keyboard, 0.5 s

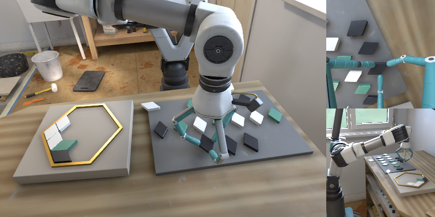R 89 449 368, 1 100 -1, -76 0 -65, 36, tips 0 -23 165, 22 12 167, -22 12 166. Base. Camera 458, -3 63 77, 100 5 0

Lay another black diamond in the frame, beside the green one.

> a93 r11 w12 q13 x15
